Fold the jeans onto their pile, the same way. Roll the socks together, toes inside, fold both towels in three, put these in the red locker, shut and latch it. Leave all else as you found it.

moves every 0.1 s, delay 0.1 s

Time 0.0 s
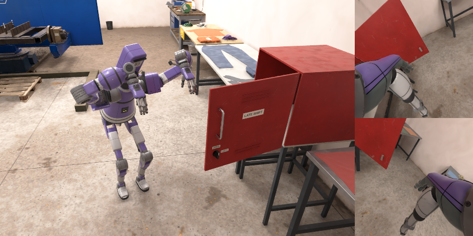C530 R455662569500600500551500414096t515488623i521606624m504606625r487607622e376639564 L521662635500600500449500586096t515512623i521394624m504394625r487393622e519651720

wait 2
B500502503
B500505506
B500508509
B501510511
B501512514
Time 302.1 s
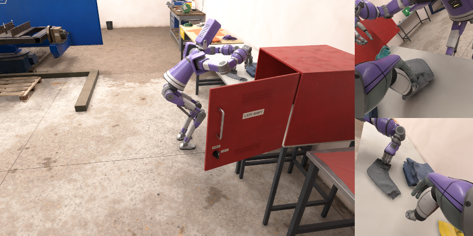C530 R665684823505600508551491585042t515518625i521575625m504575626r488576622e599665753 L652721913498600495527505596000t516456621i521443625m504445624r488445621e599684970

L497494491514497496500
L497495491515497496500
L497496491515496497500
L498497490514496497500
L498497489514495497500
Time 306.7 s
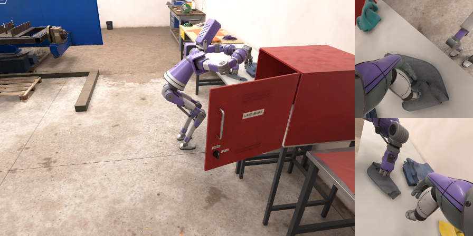C530 R665684823505600508551491585042t515518625i521575625m504575626r488576622e599665753 L650723891498594535495465594028t515474624i521432625m504432625r488431621e611678956

L500499502484500499500t500502500i500498500m500499500r500499500
L500499502484500499500m500499500
L500500502483500499500m500499500r500498500
L500500502484500499500i500499500m500499500e485513516
L500500502484500500500t500502500i500498500m500498500r500498500
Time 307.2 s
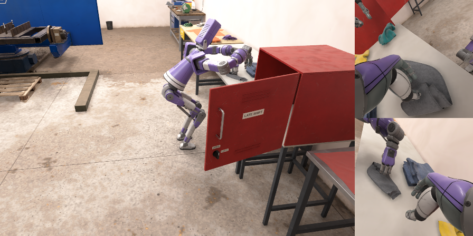C530 R665684823505600508551491585042t515518625i521575625m504575626r488576622e599665753 L650723891500600505495495600031t515476624i521430625m504430625r487429621e603685966

L500500502486500500500
L500499502489500500500t500503500i500498500m500497500r500498500
L500494502494500500500m500498500
L500489502496500500500t500503500i500497500m500497500r500497500
L500487502r500498500
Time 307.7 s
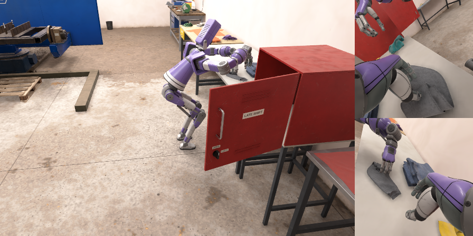C530 R665684823505600508551491585042t515518625i521575625m504575626r488576622e600665753 L650720891500599488495512599038t515479624i521427625m504427625r487426621e599689970

L500487504498500500500t500503500i500497500m500498500r500497500
L499487509497500500500t501503500i500497500m500497500r500497500
L499487514496500500500t501503500
L499487516495500500500t500504500i500497500m500496500r500497500
L499488516495500500500e490496509
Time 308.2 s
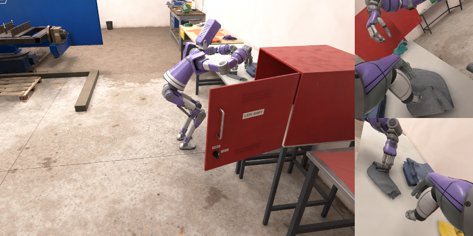C530 R665684823505600508551491585042t515518625i521575625m504575626r488576622e600665753 L650713897500598481495519598047t515484624i521423625m504422625r487422621e596688973

L500493510r500498500
hold
L500501500500500500500
hold
L500500500
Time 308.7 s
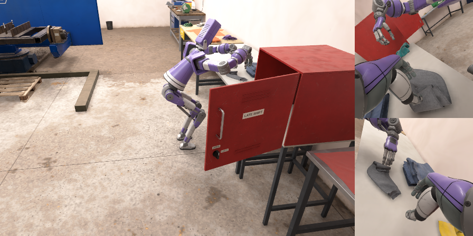C530 R665684823505600508551491585042t515518625i521575625m504575626r488576622e599665753 L650711899501598479495521598050t515486624i521421625m504420625r487420621e594687974

L500500501t500499500r500501500
L499500510498503500500i500501500m500502500
L498501520496507500500t500497500i500502500m500503500r500503500
L498504525494510500500t500496500m500501500
L499508523494511500500t501491500i500504500m500502500r500502500
L499514514495508500500t500499500i500501500m500501500
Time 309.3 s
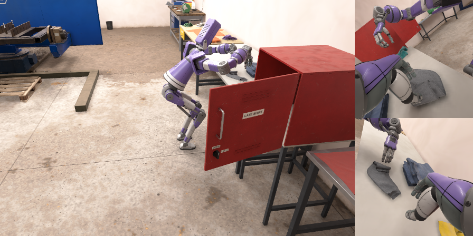C530 R665684823505600508551491585042t515518625i521575625m504575626r488576622e599665753 L649712907498596472505528596044t515482624i521423625m504422625r487423621e591690976

L499519506497505500500t500495500i500504500m500504500r500501500
L500524501t500503500i500500501m500501500
L500526499e499508499
L500523497t500503500i500499500e498505500
L500515497e499504499
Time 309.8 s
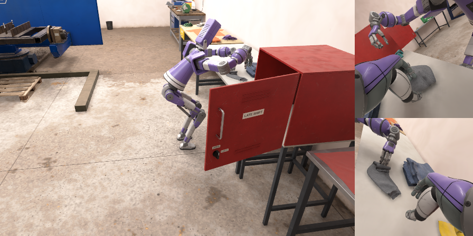C530 R665684823505600508551491585042t515518625i521575625m504575626r488576622e599665753 L648724909496595469512531594041t515481624i521425626m504425625r487424621e591695975

L500508498
hold
hold
L500501499499500500500t500499500i500502500m500502500r500502500
L500501498498500500500t500496500i500503500r500506500
L500502498497500501500t500490499i500506499m500503499r500506500
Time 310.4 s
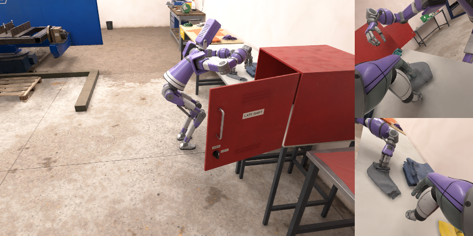C530 R665684823505600508551491585042t515518625i521575625m504575626r488576622e599664753 L648727908496595468512532594040t515481624i521426625m504426625r487425621e590696975

L500502498496500501500t500489498i500506499m500503499r500505500
L500501498496500501500t501486497i500508498m500505499r500504500
L500500498495500500500t500492499i500506499r500504500
L500500498495500500500t499506502i500499501m500500501r500502500
L499501499495500501500t499506502i500500501m500503501r500502500
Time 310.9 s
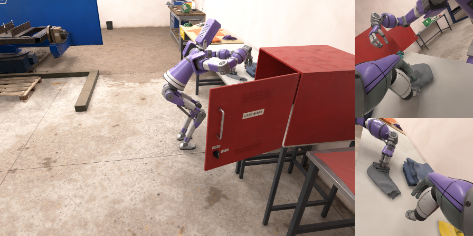C530 R665684823505600508551491585042t515518625i521575625m504575626r488576622e599664753 L648727907495592461511539591018t516465622i521435624m504431624r487433622e590699974

L499501499494500501500t499504502i500501501
L500501499494500501500m500504500
L500501499496500501500t501495499i500502500m500501500r500504500
L500501499t501488497i500507498m500503499r500505500
Lt501485496i500508498m500504499
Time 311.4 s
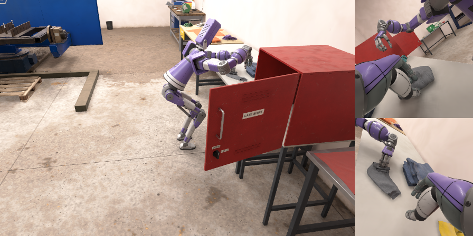C530 R665684823505600508551491585042t515518625i521575625m504575626r488576622e599664753 L648727906494588453511547588018t515468624i521436625m504434625r487436622e589701974

hold
Lt501491497i499506498m500503499r500502500
Lt501492497m500504499r500502500
Lt501492497i499507498r500502500
Lr500502500
Lt501492497i500507498
Lt501491497m501503499r500502500
Li500507498
Lm500504499
hold
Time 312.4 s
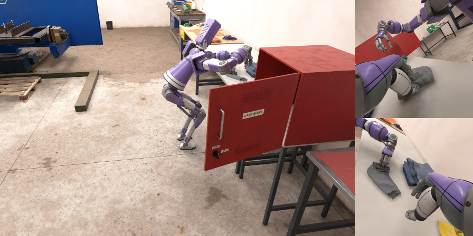C530 R665684823505600508551491585042t515518625i521575625m504575626r488576622e599664753 L648727906494588453511547587005t516459622i521440625m504439624r487442622e589701974

Li500508498
hold
Lt501490497r500501500
Lm501504499r500502500
L500500500501500499500i499508497
L499497499504500499500t501489496i499509497m500505499
L498494497508500499500r500502499
L498492496512500499500
L498490495514500498500i500509497
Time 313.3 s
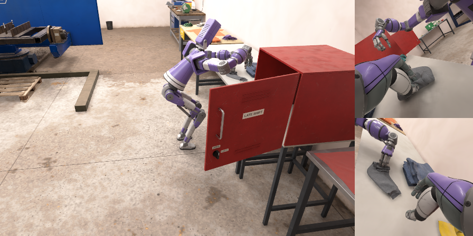C530 R665684823505600508551491585042t515518625i521575625m504575626r488576622e599664753 L648725905495592461511540591004t516459623i521441625m504440625r487444622e590698974

L498491495515499498500
L498491495515498498500
L498493494515498499500e508482499
L498493493515498499500t501488495
L499494493515497499500
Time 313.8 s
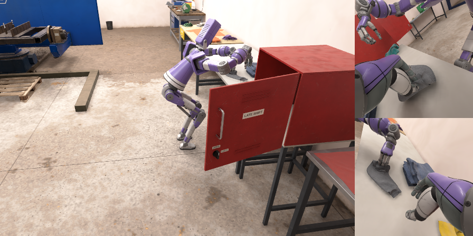C530 R665684823505600508551491585042t515518625i521575625m504575626r488576622e599665753 L647722904499599487510513599004t516460623i521441625m504440625r487445621e595689973

L499495493514497499500
L499495492514497499500
L499496492514497499500
L499497491515496499500
L499498491514495500500
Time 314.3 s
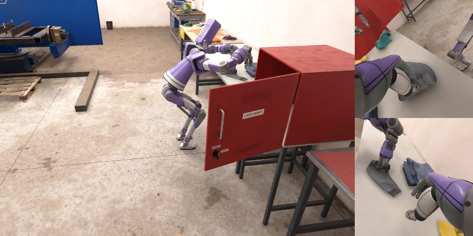C530 R665684823505600508551491585042t515518625i521575625m504575626r488576622e600665753 L646719901500599514504486599003t516459623i521441625m504440625r487445621e601682968

L500498491513494500500
L500498491514494500500t501489496
L500499490514494500500e516483480
L500499490513495500500
L500499492511496500500i499509497m501504498r500501500
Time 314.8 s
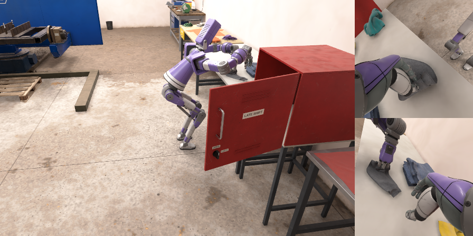C530 R665684823505600508551491585042t515518625i521575625m504575626r488576622e599664753 L646718897497592539493461592003t515459623i521442625m504441625r487445621e609674959

L500500494507497500500
hold
L500500499501500500500
Lt502488495
hold
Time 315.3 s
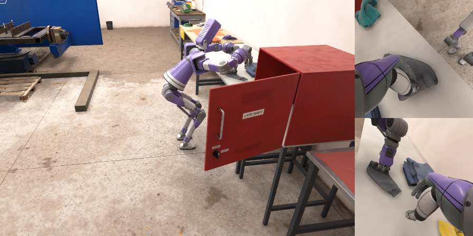C530 R665684823505600508551491585042t515518625i521575625m504575626r488576622e599665753 L646718895496588547491453588003t515460623i521442625m504441624r487445621e611673956

hold
hold
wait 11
L501500498503498501500
L501500496506496502500
L502501493510495502500
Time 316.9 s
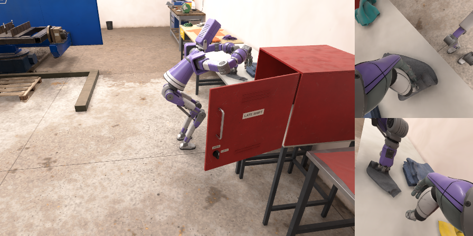C530 R665684823505600508551491585042t515518625i521575625m504575626r488576622e599665753 L646718894493586550489449585003t515459623i521442625m504441624r487446621e613672953

L502502492512495502500
L503502490512494502500
L504502490512493503500
L504502489513494503500
L504503489513494503500
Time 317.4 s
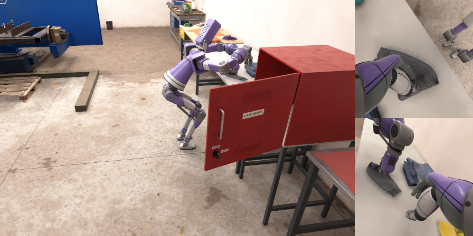C530 R665684823505600508551491585042t515518625i521575625m504575626r488576622e599665753 L648718890483572567483431570003t515459623i521442625m504441624r487446621e619669939

L505505488513494503500
L505506489512495503500
L504506490510497502500e505497471
L504506493507498502500e503494477
L502503496
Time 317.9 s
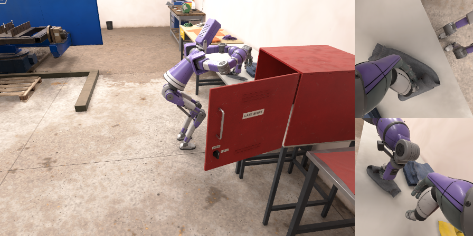C530 R665684823505600508551491585042t515518625i521575625m504575626r488576622e599665753 L649721885473557578482418554003t515459623i521442625m504441624r487446621e622668923

L501501499
hold
hold
L500500499499500499500
L501500498497500498500t501493498i500505499m500502500r500498500
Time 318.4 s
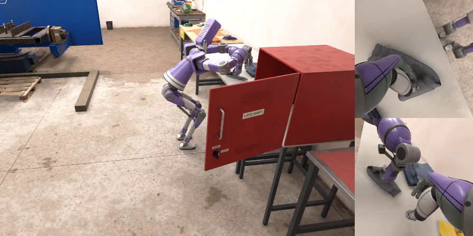C530 R665684823505600508551491585042t515518625i521575625m504575626r488576622e599665753 L650721885473557578482418554003t515459623i521442625m504441624r487446621e622667922

L501500498496500498500t500504500i500497500m500497500r500492500
L500500498495500498500t500508502i500496501m500497501
L500500498491500497500t500513502i500491501m500492501r500490500
L500499499487500495500t500508501i500496500m500497500r500497500
L501499500485499495500t500507500i500495500m500495500r500495500
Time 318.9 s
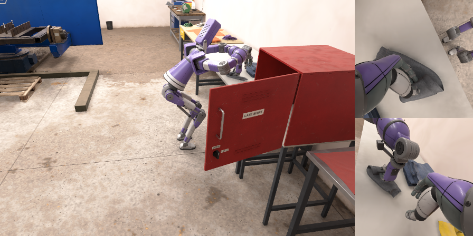C530 R665684823505600508551491585042t515518625i521575625m504575626r488576622e599665753 L650721883477569569478427565021t515471625i521435626m504435625r487435621e621668929

L500499500484499495500t500501500i500499500m499500500r500499500
L500499500484500495500t500504500i500496500m500496500r500496500
L500499500484500495500t500502500i500498500m500498500r500498500
L500499500484500495500t500504500i500497500m500496500r500496500
L500500500484500495500t500502500m500498500r500498500e489508527
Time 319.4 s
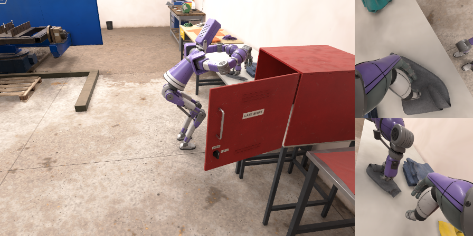C530 R665684823505600508551491585042t515518625i521575625m504575626r488576622e599665753 L650721882484587546471452583029t515475624i521431625m504431625r487431621e617672944

L500500501484500494500t500503500i500497500m500498500r500498500
L499500501483500494500m500498500r500498500
L499499502482500494500t500502500i500498500
L500499502482500494500t500502500i500498500m500498500r500498500
L500500502482500494500
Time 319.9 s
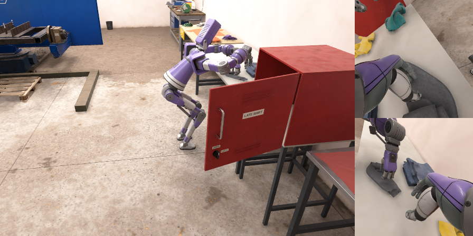C530 R665684823505600508551491585042t515518625i521575625m504575626r488576622e599665753 L651721882495599516468483593036t515478624i521428626m504428625r487427621e609679959

L499499502482500495500t500502500i500498500m500498500r500498500
L498494504486500496500t500502500i500498500m500498500r500498500
L499489505490500496500t500502500m500498500r500498500
L499486504491500497500t501503500i500498500m500498500r500498500
L498485505491500497500m500498500r500498500e488500512
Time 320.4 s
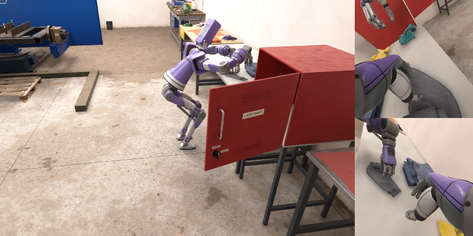C530 R665684823505600508551491585042t515518625i521575625m504575626r488576622e599665753 L651717882503600492467509594042t515481624i521425626m504425625r487424621e601685968

L496486510492500498500t500503500i500497500m500497500r500497500
L494487516493500498500t500502500m500498500
L493489519493500498500t500503500i500497500m500497500r500497500
L494489518494500498500
L496493511496500499500m500499500
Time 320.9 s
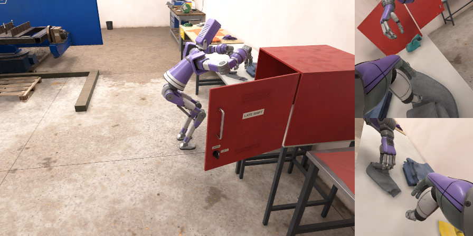C530 R665684823505600508551491585042t515518625i521575625m504575626r488576622e599665753 L648710890508597479468523592050t515485624i521421626m504421625r487420621e591686977

hold
hold
L501500500
L500500502500501500500
L499500510500504500500
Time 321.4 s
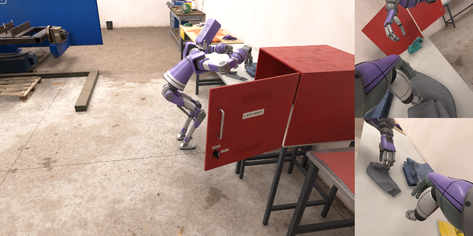C530 R665684823505600508551491585042t515518625i521575625m504575626r488576622e599665753 L648709891508597477469524592050t515486624i521421626m504420625r487420621e590686977

L499501519500507500500i500501500
L499502526500510500500r500501500
L499503530500513500500t500499500
L498504527501514501500m500501500
L499505522501514501500e500501500
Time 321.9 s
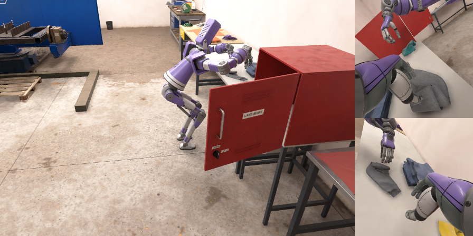C530 R665684823505600508551491585042t515518625i521575625m504575626r488576622e599665753 L647711904503597476487524596049t515485624i521421626m504421625r487421621e587688979

L500507516500513500500e504500498
L500509510500511500500
L500516505501507500500
L500523502
L500527500
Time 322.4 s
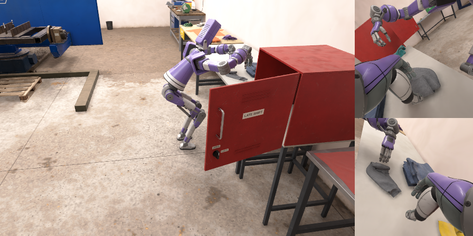C530 R665684823505600508551491585042t515518625i521575625m504575626r488576622e600665753 L646718909500597476503524597049t515485624i521421626m504421625r487421621e588691978

L500525499
L500520498
L500514498
L500508499
hold
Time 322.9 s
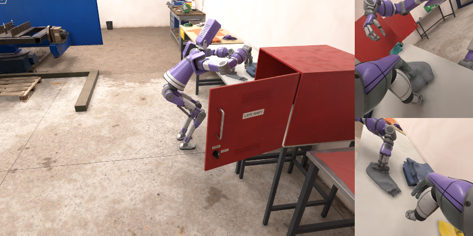C530 R665684823505600508551491585042t515518625i521575625m504575626r488576622e600665753 L646727908500597476502524597049t515485624i521421626m504421625r487421621e587695978

hold
L500502498499499501500t500498500i500502500m500502500r500502500
L500502497498499501500t500496500i500503500m500501500r500506500
L499503497498500500500t501490499i500506500m500503500
L499503498498500500500t501488498i500506499m500503499r500505500
L500502498497500500500t501485497i500509498m500506499r500504500
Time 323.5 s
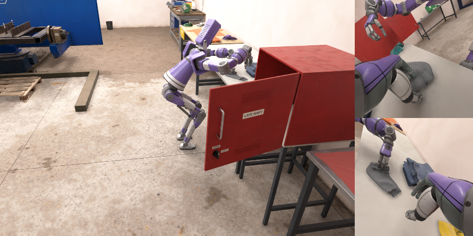C530 R665684823505600508551491585042t515518625i521575625m504575626r488576622e600665753 L646727907499597474502526597038t516478624i521426626m504424625r487426621e587696978

L500500498497500500500t500491499i500507499r500504500
L500500498497500500500t500491498i500507499m500505500r500504500
L500501498497500500500t500492498i500507499m500505500r500505500
L500501498497500500500t500493498i500507499m500505500r501505500
L500501498496500500500t500495499m500505499
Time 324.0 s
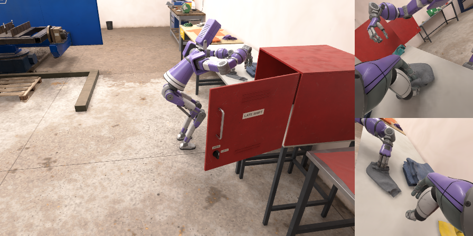C530 R665684823505600508551491585042t515518625i521575625m504575626r488576622e600665753 L646727906499595469502531595014t516463621i521436624m504432624r487433622e586697977

L500501499496500501500t500496499i500505499m500504499r500504500
L500501499496500501500t500495499i500505499m500504499r500504500
L500501498495500500500
L500501498495500500500i500505499m500503500e497502501
L500501499494500500500t501495499m500503500r500502500e497502501
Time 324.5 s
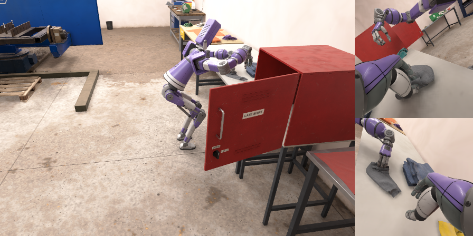C530 R665684823505600508551491585042t515518625i521575625m504575626r488576622e600665753 L646727904499592461501539592007t516460621i521440624m504437623r488438622e585699977

L500501499494500500500i499505499m500503500r500502500
Lt500494499i499505499m500503500r500502500
Lt500493498i500506498m500503499r500502500
Li500507498m500504499r500503500
hold
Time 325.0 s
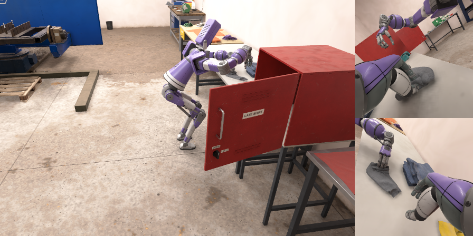C530 R665684823505600508551491585042t515518625i521575625m504575626r488576622e600665753 L646727904499589455501545589005t516460622i521441625m504440624r487442622e584700977

hold
Lt501492497i500507498
hold
Lm500504499r500502500
hold
Li499508497
Lt500491497i499508498
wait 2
Li500509497m501504499r500502499
hold
Lt500490497
hold
L500498499502500500500m500504498
L499494498506500500500t500489496i499509497m500505498r500502500
L499491496511500500500
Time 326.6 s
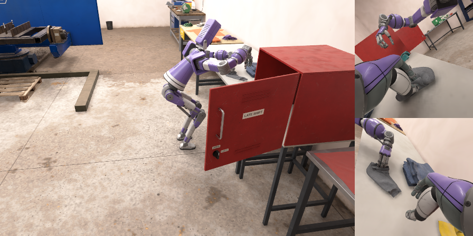C530 R665684823505600508551491585042t515518625i521575625m504575626r488576622e600665753 L646726904499591459502541591004t516460623i521441625m504441625r487444622e585699977

L499489495514499500500
L499489494515499500500
L499490494516498500500
L499493493515498500500
L499494492515498500500r500501500
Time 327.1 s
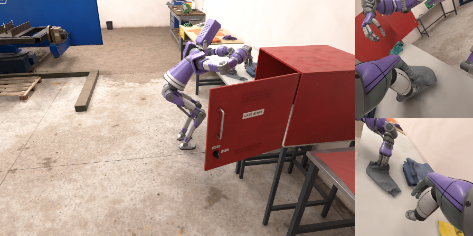C530 R665684823505600508551491585042t515518625i521575625m504575626r488576622e600665753 L645722902500599485499515599004t516460623i521442625m504441624r487445622e591691976

L499495492516498500500
L500495491515497500500e516481490
L500496491515497501500
L500496491515496501500i499509497
L500497490515496501500
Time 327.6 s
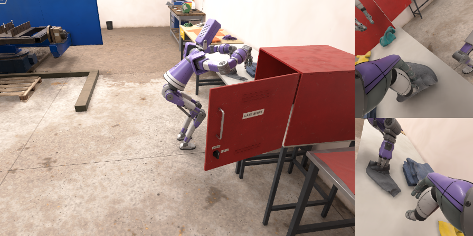C530 R665684823505600508551491585042t515518625i521575625m504575626r488576622e600665753 L645720898498599513494487599004t516460623i521442625m504442624r487446622e600682970

L501498490515495501500m500504499
L501498489515495502500
L501498489514494502500t501488496
L501499489514494502500i500509497r500501500
L501500489514495502500t501487495
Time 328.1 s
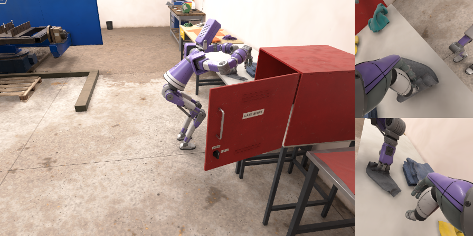C530 R665684823505600508551491585042t515518625i521575625m504575626r488576622e600665753 L645718893492592538485461591004t516461623i521443625m504442625r487446622e609675959

L503500488515495502500m500504498
L503501488514494503500
L504502488513494503500
L505503489513494503500
L505503488514494504500e512492466
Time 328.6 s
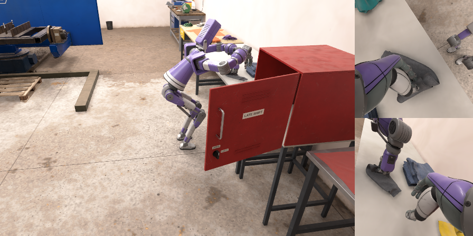C530 R665684823505600508551491585042t515518625i521575625m504575626r488576622e600665753 L647719888482579559479438576003t516461623i521443625m504443624r487446622e618670942

L505504487514494504500e511492463
L507506486514494504500
L508510486513495504500
L507511487512496504500
L506509489509497503500
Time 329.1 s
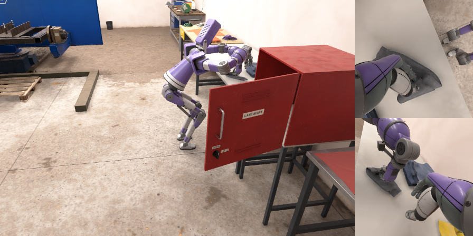C530 R665684823505600508551491585042t515518625i521575625m504575626r488576622e600665753 L650722882470560574478420556003t516461623i521443625m504443624r487446622e622669922

L504506493505498502500
hold
hold
hold
L500499500497500498500
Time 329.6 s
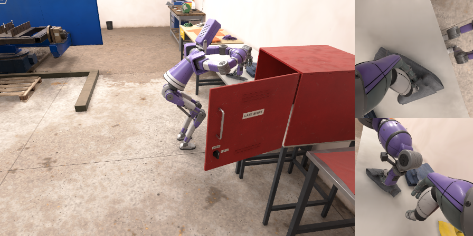C530 R665684823505600508551491585042t515518625i521575625m504575626r488576622e600665753 L651723880467556576479417552003t516461623i521443625m504443624r487446622e623670917

L500499499494500496500t501489496i500507497m500503499r500499500
L500499499492500496500t500499499i500501499m500499500r500495500
L500498499491500496500t500505501i500497501m500497501r500493500
L500499499488500495500t499510501i500492501m500493501r501491499
L501499499486500494500t499508501i500495500m500496500r500495500
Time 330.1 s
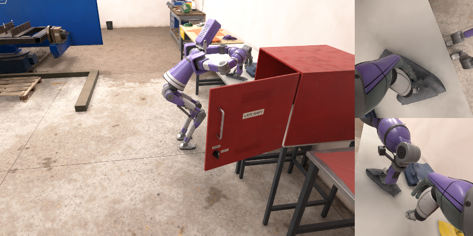C530 R665684823505600508551491585042t515518625i521575625m504575626r488576622e599665753 L651723879472570566473428564012t515466624i521439626m504439625r487439622e622670926

L501499500485500494500t500508501i500494500m500494500r500493500
L500499499485500494500t500502500i500499500m500499500r500498500e493503529
L500499499485500494500t500504500i500496500m500496500r500495500
L500499500485500493500t500502500i500498500m500498500r500498500
L500500500484500493500t500504500i500495500m500495500r500495500
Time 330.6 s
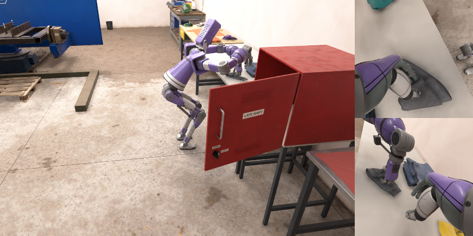C530 R665684823505600508551491585042t515518625i521575625m504575626r488576622e599665753 L652723878482588545465452581026t515474624i521433625m504433625r487432622e618673941

L500500500484500494500t500502500i500498500m500498500r500498500
L500500500484500494500t500503500i500497500m500497500r500497500
L500501501484500494500
L499501502484500494500t500503500i500498500m500498500r500498500
L499500502484500494500i500498500m500498500r500498500e484513524
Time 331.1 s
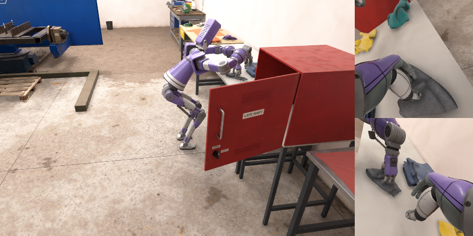C530 R665684823505600508551491585042t515518625i521575625m504575626r488576622e599665753 L652724877493598517462482591034t514477624i521429625m504429625r487428622e612681955

L499501502484500493500t501502500i500498500r500498500
L499499501485500493500t501503500i500498500m500498500r500498500
L500491500488500495500t501504500i500497500m500497500r500497500
L501481499491500497500
L500477498493500498500t500505500i500497500m501497500r500497500
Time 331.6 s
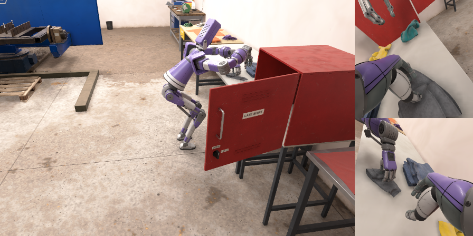C530 R665684823505600508551491585042t515518625i521575625m504575626r488576622e599665753 L652720876504600493461508592042t515482624i521425625m503425625r487424622e604686964

L500476499494500497500t500502500
L497481506494500497500t500502500i500497500m500497500r500497500
L495486513493500497500t500501500
L493489516493500498500t500503500i500497500m500497500r500497500
L494490515494500498500t500502500e483499516
